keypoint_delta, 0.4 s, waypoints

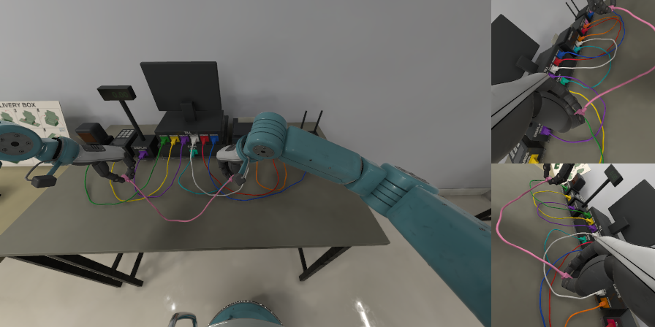R -42 381 319, 3 100 3, -74 0 67, 6, tips 15 35 124, 22 56 125, 4 57 125. L -362 381 317, -3 100 3, -64 0 -77, 6, tips 16 -36 124, 21 -57 125, 4 -56 125. Base. Head 0 46. Camera 520, 0 71 70, 100 0 0

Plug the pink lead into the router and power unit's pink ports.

R500501501494499504504499496t502518494i499489496m501493497 L500500501504501504497501495t502483494i499510496m500507497 B580420483 E500500
